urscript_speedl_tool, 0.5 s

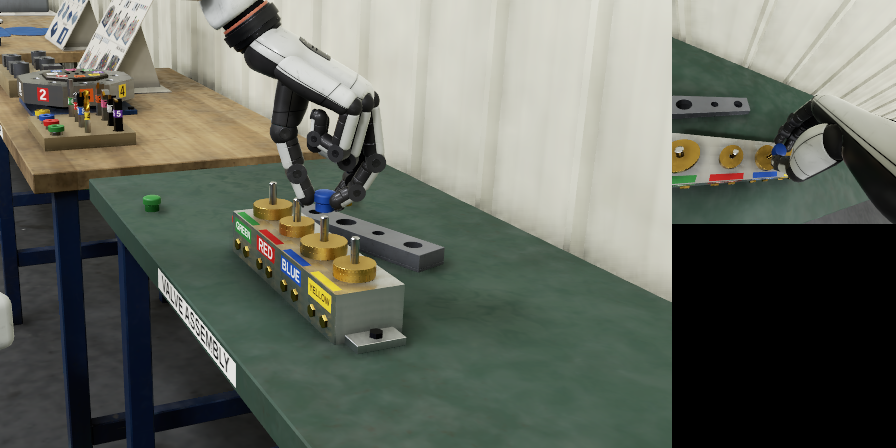R -3 287 1012, 1 100 1, 100 -1 -1, 17, tips 22 45 177, 33 84 178, 8 81 177, -14 61 79, -31 60 72. Base. Camera 1275, 1 31 95, 100 -3 0

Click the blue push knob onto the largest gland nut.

speedl(in_tool([-0.001, 0.000, 0.005, 0.00, 0.00, 0.00]), a=5)
rq_move(251)
set_thumb([0.000, 0.000, 0.000])
set_index([0.000, 0.000, 0.000])
set_middle([0.000, 0.000, 0.000])
set_ring([0.000, 0.000, 0.000])
set_little([0.000, 0.000, 0.000])
set_base([0.000, 0.000, 0.000])
